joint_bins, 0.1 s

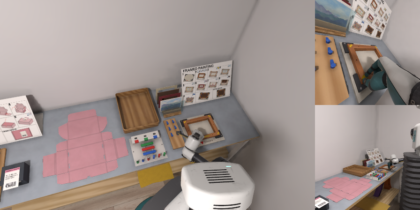R joints -22 25 102 -19 -75 90, 275 -467 44, 3 -8 -100, 26 -96 9, 0, tips 15 39 124, 16 57 126, 7 45 63, -10 42 56, -22 41 51. Torso joints 451. Base. Camera 40 169 1292, 40 -42 -82, -66 -75 6

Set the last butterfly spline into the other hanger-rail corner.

128 128 129 128 127 128 9 128 127 128 127 128 127 128 128 128 128 128 128 128 128 128 128 128 128 128
